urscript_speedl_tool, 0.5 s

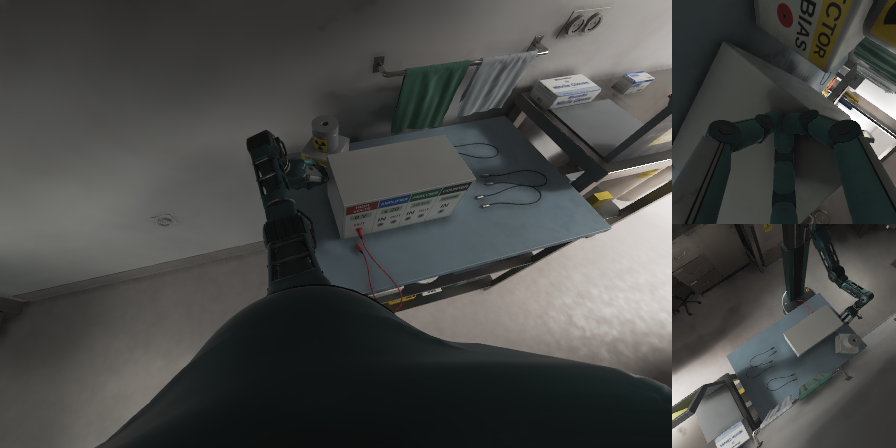R -33 621 551, 78 53 33, 49 -85 21, 0, tips 0 -10 153, 7 4 150, -4 3 150. Base. Camera 750, 1 86 52, 100 -1 0

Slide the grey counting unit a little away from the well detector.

speedl(in_tool([0.001, 0.000, -0.001, 0.00, 0.00, 0.00]), a=5)
rq_move(255)
set_thumb([0.000, 0.000, 0.000])
set_index([-0.011, -0.007, -0.001])
set_middle([-0.004, 0.002, 0.004])
set_base([0.000, 0.000, -0.002])
